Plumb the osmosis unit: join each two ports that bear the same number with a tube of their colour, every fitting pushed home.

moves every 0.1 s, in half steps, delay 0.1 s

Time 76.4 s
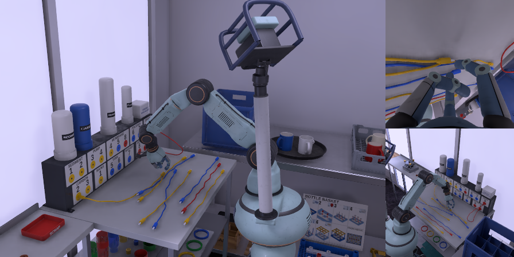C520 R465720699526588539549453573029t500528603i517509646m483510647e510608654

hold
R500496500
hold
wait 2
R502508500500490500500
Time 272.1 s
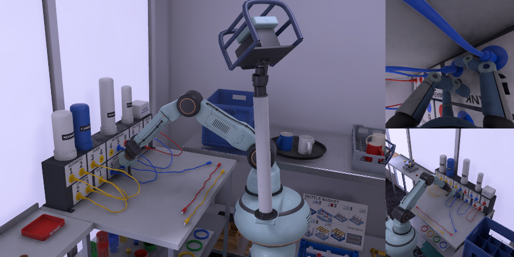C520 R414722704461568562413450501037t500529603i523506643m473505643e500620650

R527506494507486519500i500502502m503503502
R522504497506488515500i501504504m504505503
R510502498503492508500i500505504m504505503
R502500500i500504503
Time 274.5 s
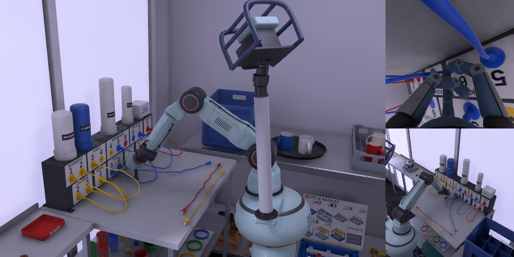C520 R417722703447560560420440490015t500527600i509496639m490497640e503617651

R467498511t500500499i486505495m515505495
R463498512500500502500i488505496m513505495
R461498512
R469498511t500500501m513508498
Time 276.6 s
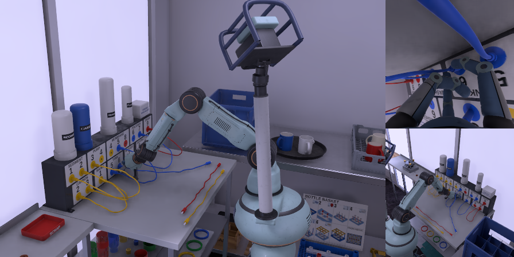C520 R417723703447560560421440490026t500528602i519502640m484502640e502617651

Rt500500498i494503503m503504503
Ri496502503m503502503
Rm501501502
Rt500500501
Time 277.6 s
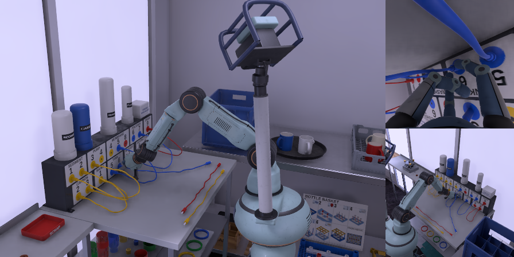C520 R418721701448560561421440491029t500528602i517510647m483509646e503615650

R563426426486538500500
R577420438482546499500
R590424464482548501500
R604452506482548503500
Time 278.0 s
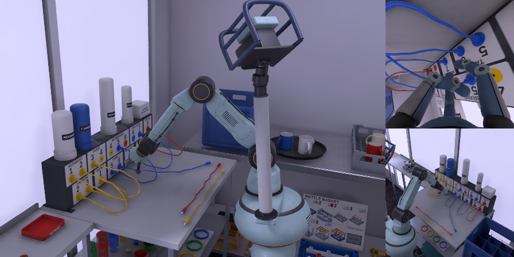C520 R432705687462565566422439516028t500528603i517510647m483509646e514600640

R614486541482548503500
R618508557483548505500
R619518561485548506500
R618524559485546506500
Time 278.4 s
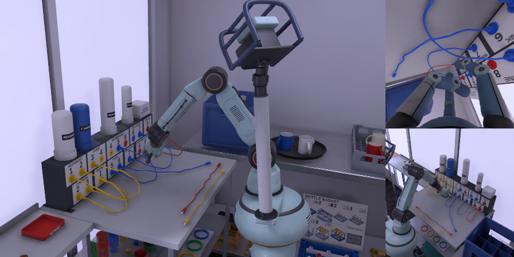C520 R457700692483573566436441549029t500528603i517510647m483509646e526591641

R620526558485546508500
R619524561487546510500
R619524561487546510500
R618524559488546512500
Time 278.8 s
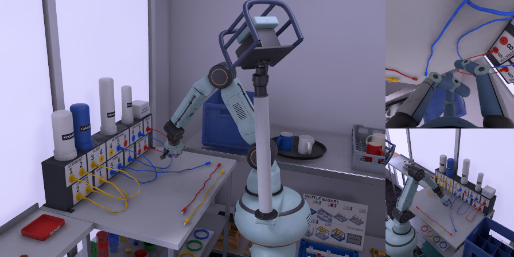C520 R483706705499579561462444573028t500528603i517510647m483509646e534587647

R620524556490546514500
R620524556492544513500
R616522557492542513500
R612522556494542513500
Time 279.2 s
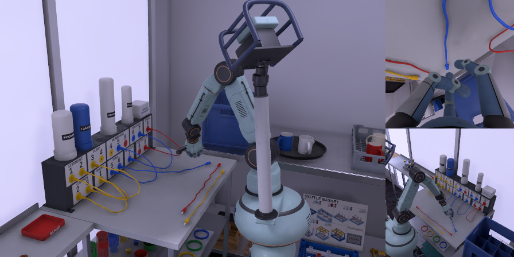C520 R510711717510585552496448585029t500528603i517510647m483509646e541585654

R607522552496538513500
R590518543498530510500
R570514532499522508500
R537508519
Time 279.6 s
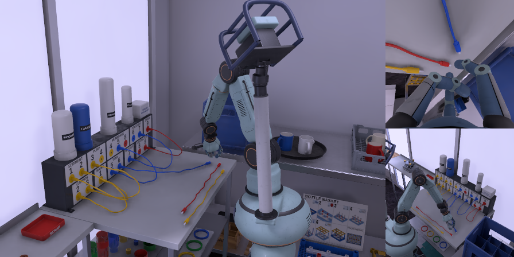C520 R533716728515588545525453585028t500528603i517510647m483509646e547586662

R511502506500504500500
hold
hold
hold
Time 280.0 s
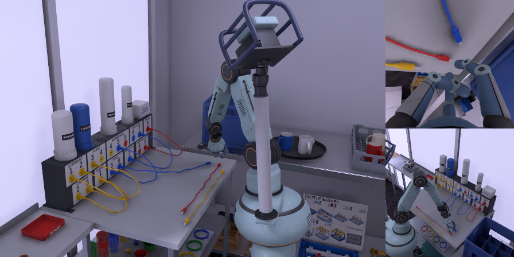C520 R538717730516588544530453583029t500528603i517510647m483509646e548586664

hold
R502518500500502500500
R506534497500504500500
R504540497500506500500
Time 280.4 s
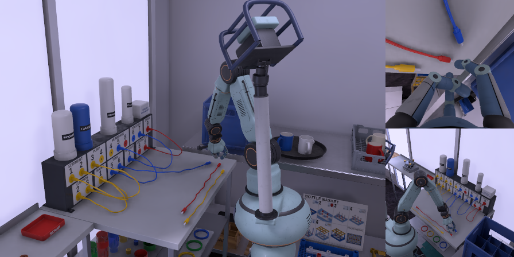C520 R539720730516588544531453583029t500528603i517510647m483509646e547587665

R504538497
R502532500500502500500
R500524500
R500512500
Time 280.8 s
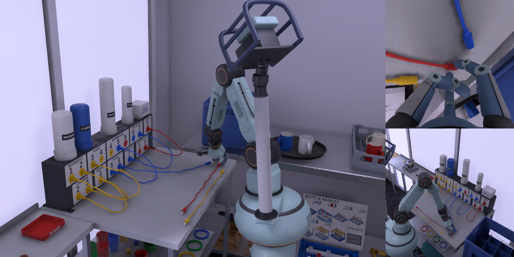C520 R540727730518588543533453582028t500528603i517510647m483509646e543591671

R500504500
hold
hold
hold
hold
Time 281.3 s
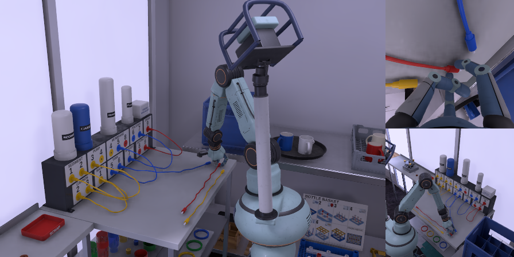C520 R539728730517588543533453582029t500528603i517510647m483509646e542592672

Ri492495500m509496501
Ri483490493m517491494
Ri482490492m517491492
Ri480489487m520489487
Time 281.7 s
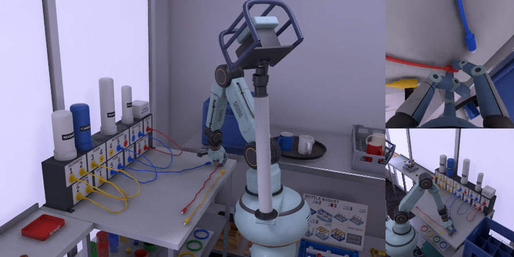C520 R540728730517588543533453582021t500528603i513505647m487506647e542592672

Ri480492488m520492488
Ri480494489
R500502498i480496490m520496490
hold
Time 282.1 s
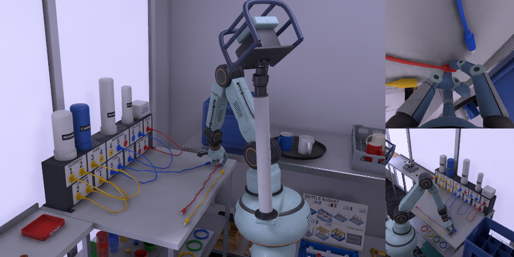C520 R540728730517588544533453582019t500528603i512502645m488502645e542592672

Rt500500499i480496489
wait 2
R500498500
R498490500
R494474499500498500500
R484460500500494498500
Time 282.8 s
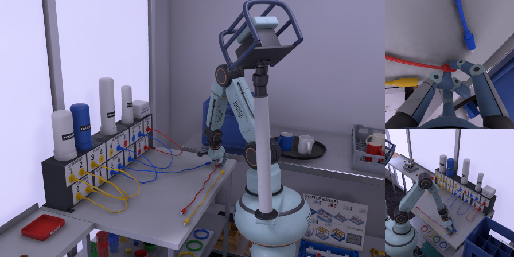C520 R539727730517588543533453582019t500528602i512501645m488501645e543592672

R454448501499482492500
R421442502496468488500
R397450502496458484500
R381458502497452482500
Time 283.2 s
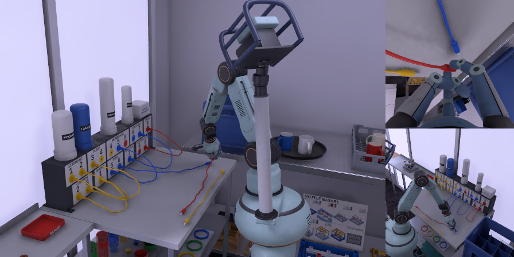C520 R529716730516588545519453586019t500528602i512501645m488501645e544587664

R375464503499450482500
R373464503501450482500
R375466503503450481500
R375466503504450483500
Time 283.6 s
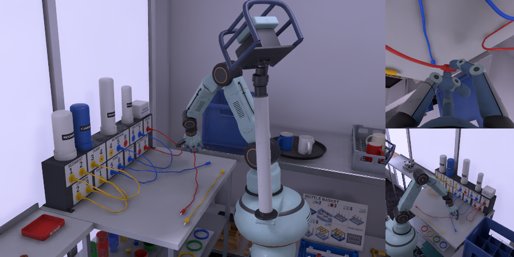C520 R502708731511587549480454586019t500528602i512501645m488501645e538589660

R377464503505450483500
R377464503508450485500
R375472503510450486500
R375486503512450486500
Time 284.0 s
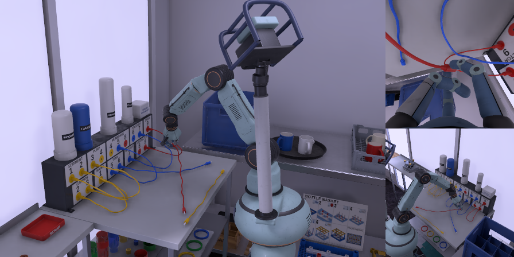C520 R474700732503584555444456570019t500528602i512501645m488501645e529594659

R387524503514450488500
R404566505515450490500
R424594518515448490500
R442600533515450492500
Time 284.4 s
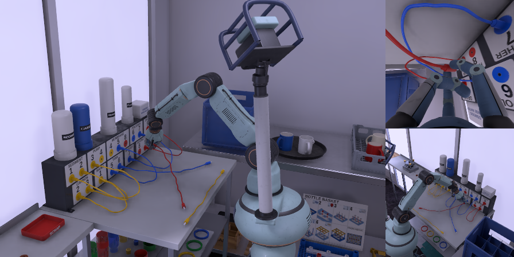C520 R449704733490579561418458540019t500528602i512501645m488501645e517604661

R464576554513460494500
R478546568510470497500
R487522563504484499500
R495510545502494502500
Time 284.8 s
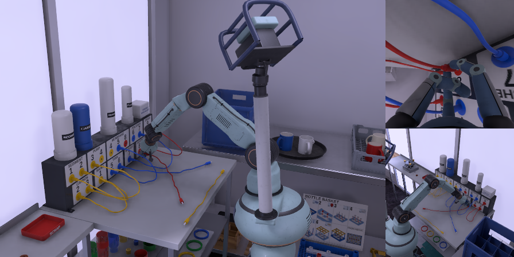C520 R439720744476574563408462510019t500528602i512501645m488501645e510617669

R500504524
hold
hold
R500500500
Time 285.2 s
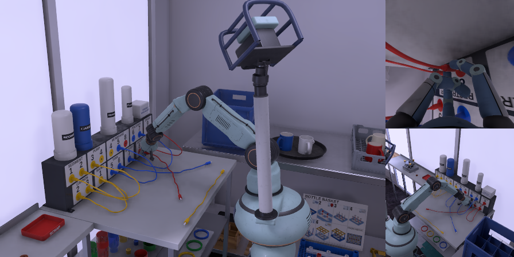C520 R438721750474573563408461507019t500528602i512501645m488501645e510620673

hold
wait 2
R497500505500498502500
R491500507501498504500
R489500510501498504500
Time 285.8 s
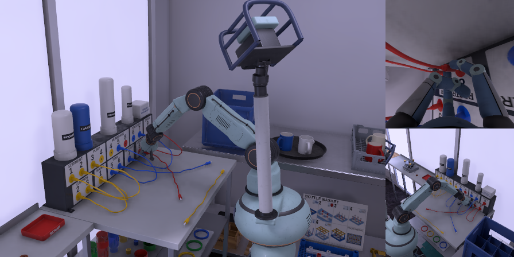C520 R438721750473573563408460506019t500528602i512501645m488501645e510620673

R489500510501498504500
R491500509
R494502511
R493502509
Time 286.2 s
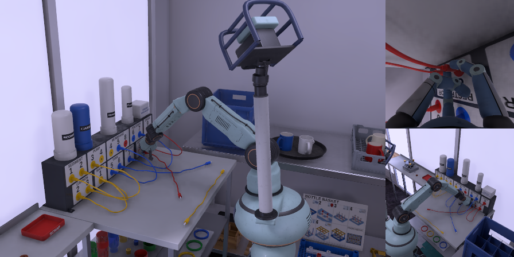C520 R435721753470572563409458505019t500528602i512501645m488501645e509622674

R491500507
R493500505
R494500503
hold
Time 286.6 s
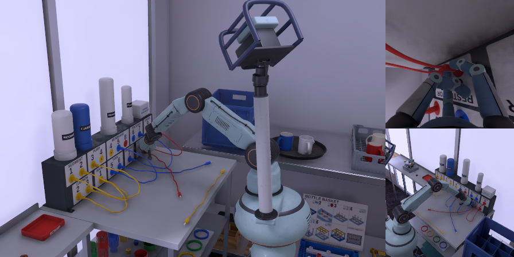C520 R434722754470572563409458505019t500528602i513500645m488500645e509623675

hold
hold
R498500500
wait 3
R488500504502500500500
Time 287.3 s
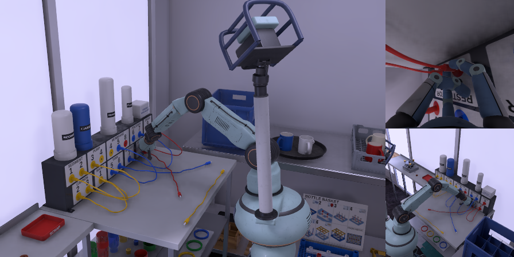C520 R434722754470572563409458505019t500528602i513499645m488499645e509623675

R483500505506500499500
R484502502517500493500
R486502502523498492500
R488502504508498499500
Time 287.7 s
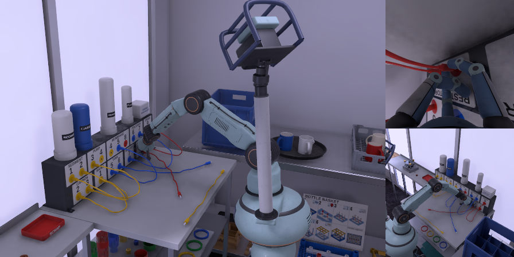C520 R432722755472569567408460503020t500528602i512496643m488496644e507626674

R495500505488500504500
R497498505481500507500
R497500505483500507500
R496502503502500500500
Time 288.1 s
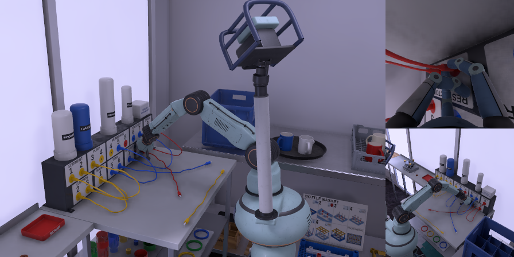C520 R432721755471570565409459504020t500528602i512496643m488496644e507626674

R496502501519500493500
R494502499517500495500
R494502501508500499500
hold
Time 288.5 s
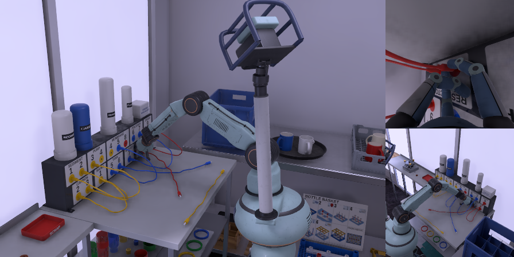C520 R432721755473567569408461501020t500528602i512496643m488496644e506626673

hold
hold
Rt500500501i510506499m490506499
hold
Ri510506499
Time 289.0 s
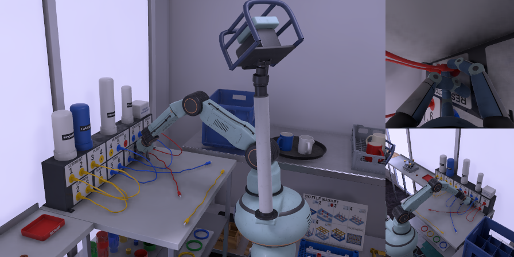C520 R432722755473566570408461501020t500528602i513496643m487496644e506627673

Ri511508500m489508500
Rt500498495i507506501m493506501
Rt500496498i505506502m496504501
Rt500499496i504508504m498504503
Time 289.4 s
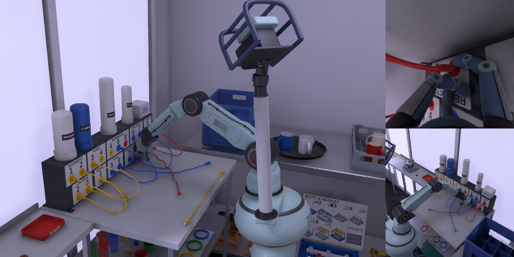C520 R431722755473566570408461501035t500528601i524503642m476504643e506627673

Rt500501501i503509505m499506504
Rt500502502i501510505m499507505
Rt500502504i501511505m500506504
Ri499510503m502505502
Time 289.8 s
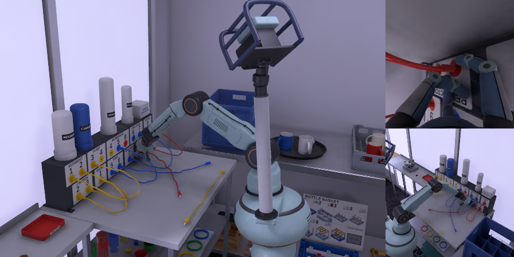C520 R432722755473566570408461501038t500527600i526507645m474507646e506627673

Ri497508500m503503498
R494500503500500502500i495506497m502503497
R504500501503494508500i498507497m499503497
R516502502506488513500i499507497m498502497
